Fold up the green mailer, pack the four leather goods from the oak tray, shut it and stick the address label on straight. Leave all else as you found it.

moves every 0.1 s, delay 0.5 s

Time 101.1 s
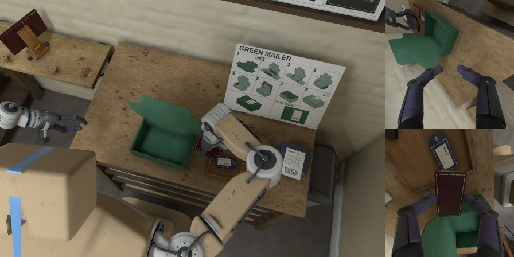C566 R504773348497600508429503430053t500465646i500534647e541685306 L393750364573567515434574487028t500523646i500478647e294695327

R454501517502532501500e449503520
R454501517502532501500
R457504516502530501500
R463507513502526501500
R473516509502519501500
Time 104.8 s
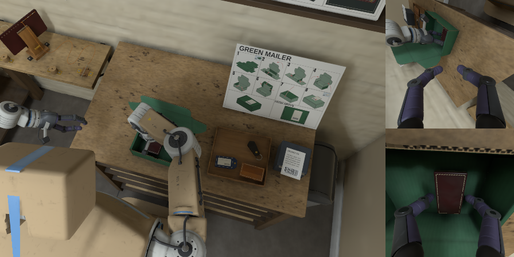C566 R458794365504599513405500532064t500459646i500540647e490701323 L393750364573567515434574487028t500523646i500478647e295696327

R530481487500480500500e538475498
R541491482499473500500e548482494
R547497480499469500500
R547498480499468500500
R548497480499467500500
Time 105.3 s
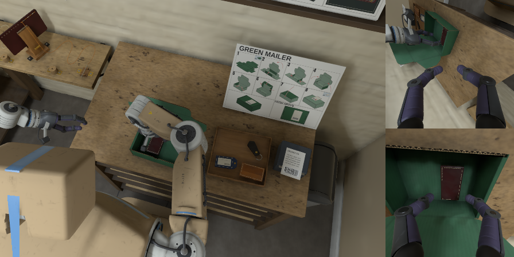C566 R461778363504599514403500526064t500459646i500540647e498690324 L393750364573567514434574487028t500523646i500478647e295696327

R547498480499468500500
R547498480500467500500
R547499481500468500500
R549500483500467500500
R550503487499467500500
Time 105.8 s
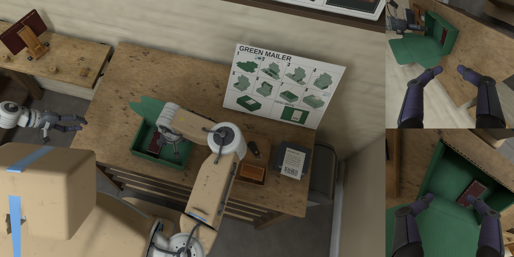C566 R485776353496599513406500467064t500459646i500540647e525683317 L393750364573567514434574487028t500523646i500478647e294696327

R550506491499468500500
R551508494500468500500
R550509495501468500500
R552510496501467499500
R539507497500476499500e503506498
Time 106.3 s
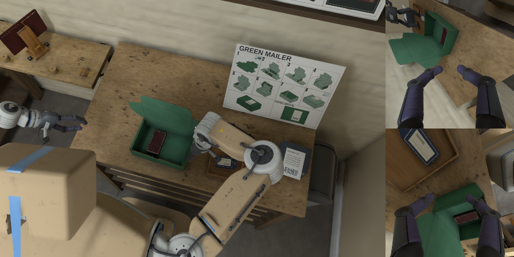C566 R510777345489599508439500421064t500459646i500540647e545680302 L393750364573567514434574487028t500523646i500478647e294696326

R517502498500489500500e499506500
Re499503501
R499499499
R500499499500500499500t500501500i500499500
R499508498500499497500t500503500i500495500
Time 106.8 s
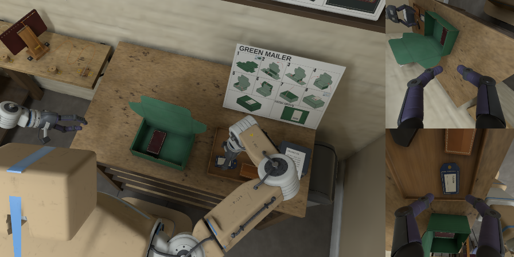C566 R532781343486599502482500402064t500459646i500540647e550682295 L393750364573567515434574487028t500523646i500478647e294696326

R497521496499498493500t500507500i500490499
R497527495499498492500t500501500i500500499
R498524497t500498500i500503500
R499518498
R500515498501500499500
